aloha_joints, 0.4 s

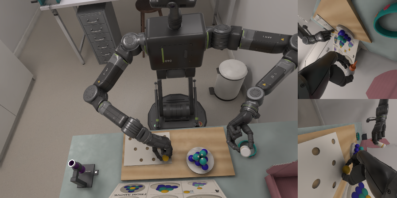R joints 68 39 -62 96 87 -54 -72, 559 -77 33, 57 15 -81, -26 97 0, 13, tips 15 27 124, 16 66 125, 7 44 65, -10 41 58, -22 41 53. L joints 103 71 -111 121 -11 -18 -13, 569 229 163, 99 3 10, -7 91 41, 27, tips 15 -24 124, 23 -66 126, 7 -66 125, -10 -42 59, -21 -41 54. Torso joints 241. Base. Camera 845 -33 930, -56 -12 -82, -2 99 -13
[1.804, 1.231, -1.933, 2.110, -0.194, -0.315, -0.226, 0.28, 0.015, -0.024, 0.124, 0.023, -0.066, 0.126, 0.007, -0.066, 0.125, -0.010, -0.042, 0.059, -0.021, -0.041, 0.054, 1.192, 0.687, -1.082, 1.668, 1.514, -0.947, -1.259, 0.14, 0.015, 0.027, 0.124, 0.016, 0.066, 0.125, 0.007, 0.044, 0.065, -0.010, 0.041, 0.058, -0.022, 0.041, 0.053, 0.241, 0.000, 0.000, 0.000]

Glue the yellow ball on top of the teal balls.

[1.792, 1.230, -1.927, 2.107, -0.204, -0.315, -0.220, 0.13, 0.016, -0.030, 0.123, 0.023, -0.061, 0.125, 0.007, -0.065, 0.126, -0.010, -0.042, 0.059, -0.021, -0.040, 0.054, 1.246, 0.686, -1.069, 1.678, 1.535, -0.992, -1.222, 0.00, 0.016, 0.037, 0.121, 0.017, 0.056, 0.123, 0.007, 0.045, 0.063, -0.010, 0.042, 0.056, -0.022, 0.042, 0.051, 0.243, 0.000, 0.000, 0.000]
